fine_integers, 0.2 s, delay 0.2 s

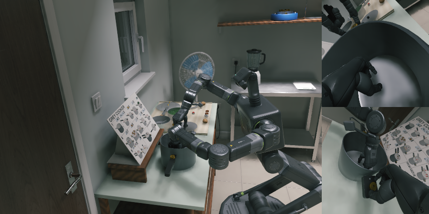R 502 -71 136, 0 0 -100, 76 66 0, 19, tips 15 23 124, 15 71 125, 7 43 74, -10 40 66, -21 39 59. L 540 53 22, 0 15 -99, -6 99 15, 19, tips 15 -23 125, 15 -70 126, 6 -43 75, -10 -40 66, -22 -39 60. Base. Camera 604 1409 911, 1 -93 -38, -100 2 -7
50206,-7060,13633,13026,28561,14,1873,1508,2312,12391,1515,7061,12520,668,4310,7437,-972,4008,6592,-2106,3937,5920,53997,5300,2239,-962,31254,2378,1855,1501,-2310,12458,1511,-7000,12562,593,-4329,7464,-997,-4033,6603,-2158,-3897,5969,0,0,0

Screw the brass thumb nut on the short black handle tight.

49915,-7352,13444,13020,28582,11,1062,1520,2906,12390,1525,6455,12526,663,4346,7405,-982,4030,6566,-2170,3907,5931,53919,5925,263,-985,31303,3049,2387,1517,-2294,12477,1387,-8019,12677,583,-4328,7472,-1027,-4030,6670,-2129,-3972,5930,6,-16,-5
